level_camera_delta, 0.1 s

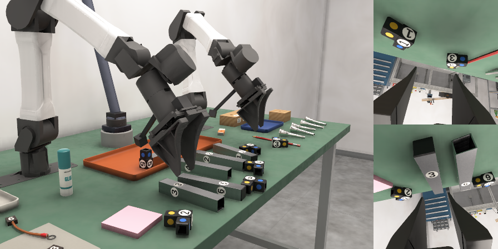R -6 237 671, 52 75 -41, 62 -1 78, 41. L 216 231 1041, 60 74 -30, 43 1 90, 63. Camera 1103, 0 22 98, 100 -1 0

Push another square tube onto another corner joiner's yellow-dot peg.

R500500500500500500501 L533500518500476500500
